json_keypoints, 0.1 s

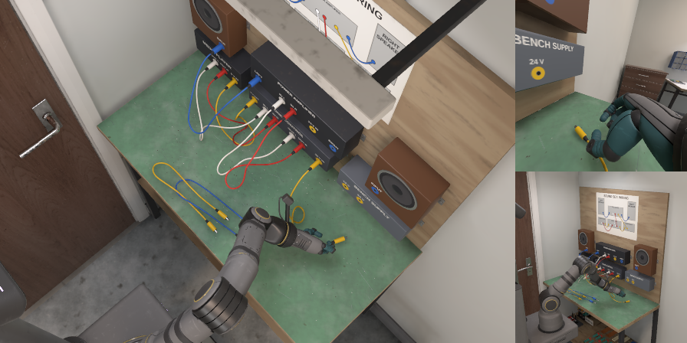R 590 -43 58, 62 -10 -78, 4 -99 16, 9, tips 14 24 90, 14 55 92, 5 37 62. Base. Camera 158 -264 1593, 26 29 -92, 74 -67 0
{"arm": {"points": [515.5, -30.9, 150.8, 589.7, -28.4, 55.4, 590.8, -57.3, 59.9], "thumb": [14.5, 24.1, 90.2], "index": [14.5, 55.1, 91.6], "middle": [5.5, 36.7, 61.9]}, "base": [0.0, 0.0, 0.000]}

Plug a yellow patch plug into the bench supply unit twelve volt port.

{"arm": {"points": [512.2, -25.2, 146.4, 590.5, -29.7, 54.4, 586.1, -58.4, 56.7], "thumb": [14.7, 24.3, 90.1], "index": [14.4, 54.9, 91.6], "middle": [5.5, 36.7, 62.1]}}
